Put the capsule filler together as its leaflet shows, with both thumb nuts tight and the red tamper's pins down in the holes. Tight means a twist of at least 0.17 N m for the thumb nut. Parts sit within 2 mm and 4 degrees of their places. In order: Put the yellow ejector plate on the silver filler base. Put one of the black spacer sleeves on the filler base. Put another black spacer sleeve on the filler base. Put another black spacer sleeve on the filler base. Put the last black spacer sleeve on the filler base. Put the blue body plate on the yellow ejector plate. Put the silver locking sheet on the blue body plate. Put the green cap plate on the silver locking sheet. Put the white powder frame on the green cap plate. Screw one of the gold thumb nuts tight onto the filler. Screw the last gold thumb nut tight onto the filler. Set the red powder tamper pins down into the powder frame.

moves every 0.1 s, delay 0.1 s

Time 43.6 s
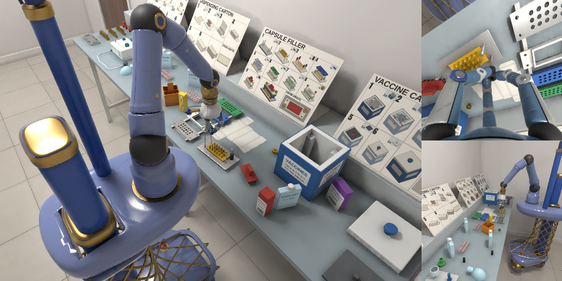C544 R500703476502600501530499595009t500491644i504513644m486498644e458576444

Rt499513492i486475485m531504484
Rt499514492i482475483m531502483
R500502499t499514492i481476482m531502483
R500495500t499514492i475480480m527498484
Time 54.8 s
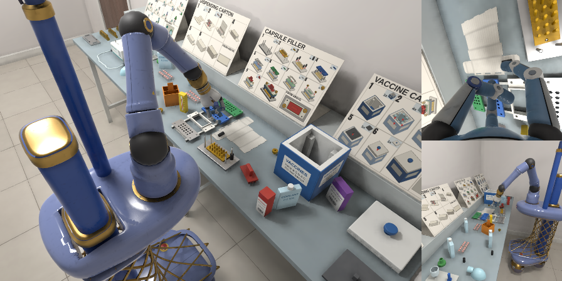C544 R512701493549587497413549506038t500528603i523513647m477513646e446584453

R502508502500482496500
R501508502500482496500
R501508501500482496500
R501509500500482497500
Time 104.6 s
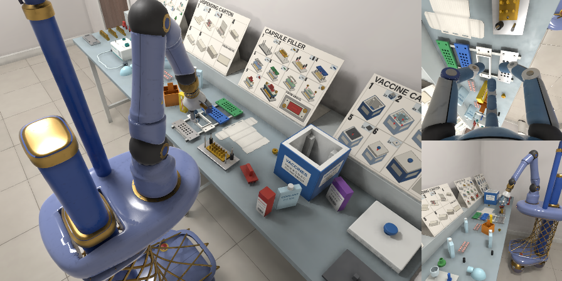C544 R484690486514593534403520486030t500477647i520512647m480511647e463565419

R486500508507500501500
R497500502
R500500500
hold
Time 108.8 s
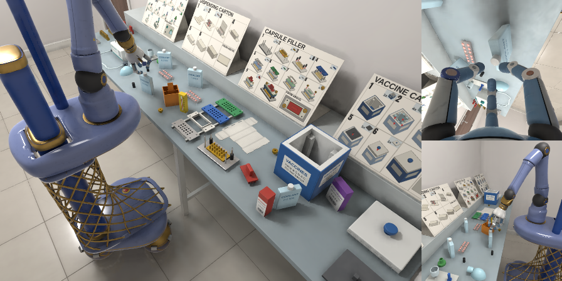C544 R410690579514591539403520488030t500477647i520512647m480511647e390565510

R480503515498500504500
R477504518497500504500
R476505518497500504500
R475509520492500505500
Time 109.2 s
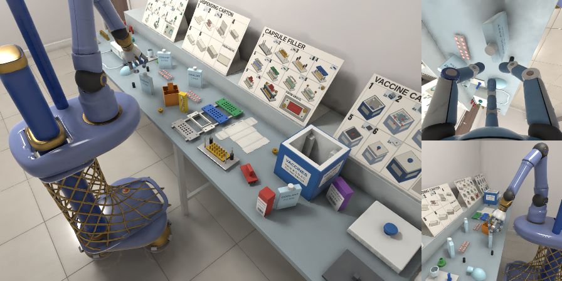C544 R402691585509593536402515487030t500477647i520512647m480511647e390567516

R474514522486501506500
R476519521484501505500
R479522517484500504500
R486527512485500503500
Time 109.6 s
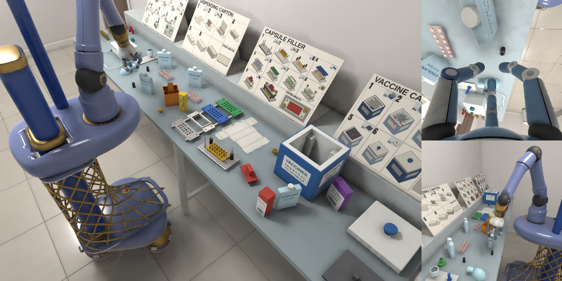C544 R391698593503599516401505487030t500477647i520512647m480511647e393575532

R493531508487501502500
R497528504492501502500
R499521501
R500512499
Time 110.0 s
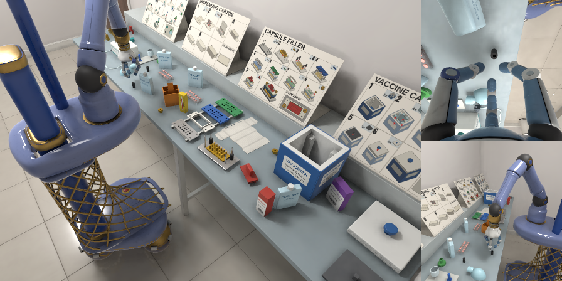C544 R388711596500600499401500487030t500477647i520512647m480511647e395585544

R500505500
hold
hold
hold
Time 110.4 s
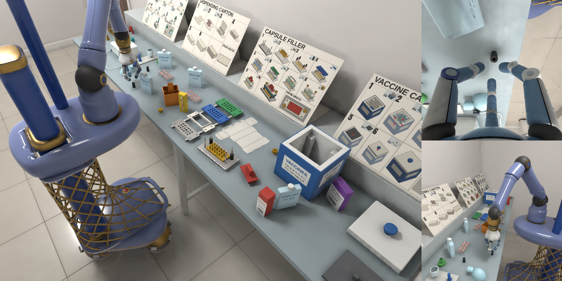C544 R388713596500600500401500487030t500477647i520512647m480511647e395585545

R502504492
R505510486
R504515490
R501517497
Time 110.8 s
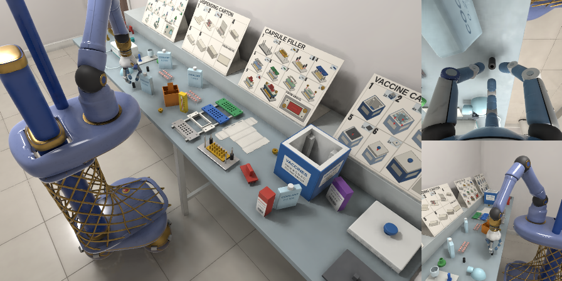C544 R389717592500600500401500487030t500477647i520512647m480511647e395586546

R500513500
R500507500
hold
hold
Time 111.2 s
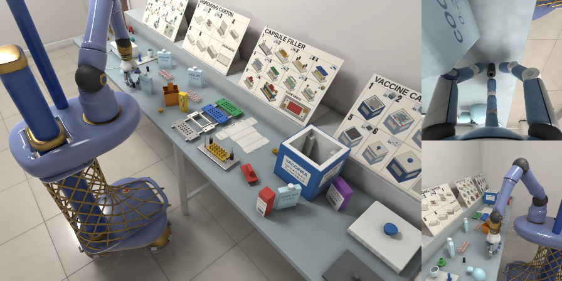C544 R389721592500600500401500487030t500477647i520512647m480511647e395588548

hold
Rt500505500i495497500m505497500
Rt500511500i490494500m510494500
Rt500502499i498498499m502499499
Rt500507497i491495496m509495496
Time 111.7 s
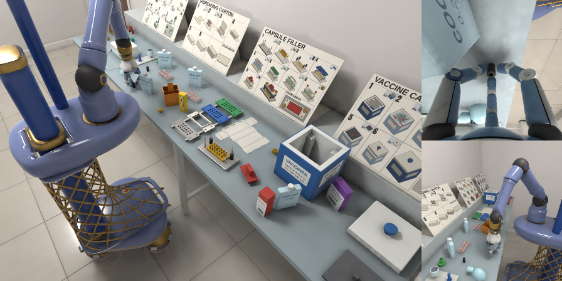C544 R389721592500600500401500487016t500484646i514508647m486508647e395588548

Rt500504500i497498500m503498500
Rt500502501i498499501m502499501
Rt500500499i498499499m502499499
Rt500506495i491494493m510494493
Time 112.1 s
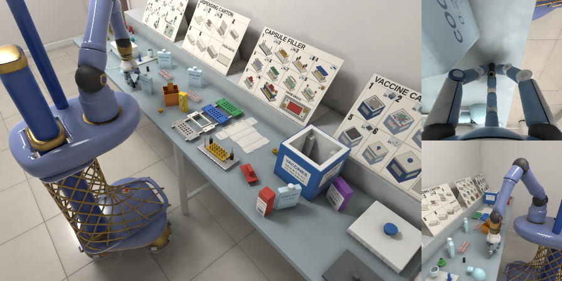C544 R389721592500600500401500487013t500485646i512507647m488507647e395588548

Rt500512493i484491489m516491489
hold
Ri487492491m514492491
hold
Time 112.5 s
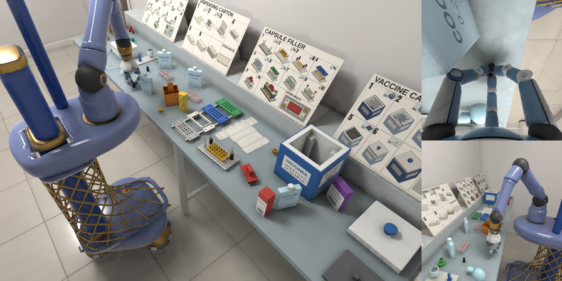C544 R389721592500600500401500487009t500486645i510507644m490506644e395588548

hold
R500485500i488491492
R501469500
R501457498502503499500
